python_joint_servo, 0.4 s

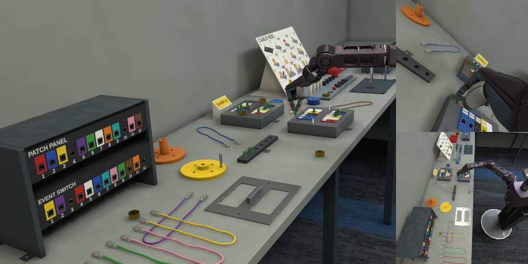R joints 76 67 -75 77 67 -56 29, 578 -436 96, 3 0 -100, 97 -25 3, 0, tips 12 30 104, 15 42 105, 6 37 54, -8 35 49, -18 34 45. Torso joints 640. Base. Camera 256 1039 529, 40 -86 -32, -91 -40 -8
arm.servo_j([1.320, 1.170, -1.304, 1.348, 1.161, -0.972, 0.506])
arm.gripper.move(0.000)
arm.move_thumb(0.012, 0.030, 0.104)
arm.move_index(0.015, 0.042, 0.105)
arm.move_middle(0.006, 0.037, 0.054)
arm.move_ring(-0.008, 0.035, 0.049)
arm.move_little(-0.018, 0.034, 0.045)
torso.move(0.640)
base.move(0.000, 0.000, 0.000)

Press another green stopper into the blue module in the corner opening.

arm.servo_j([1.235, 1.275, -1.269, 1.220, 1.304, -0.845, 0.286])
arm.gripper.move(0.001)
arm.move_thumb(0.014, 0.039, 0.102)
arm.move_index(0.015, 0.040, 0.103)
arm.move_middle(0.006, 0.037, 0.055)
arm.move_ring(-0.008, 0.034, 0.049)
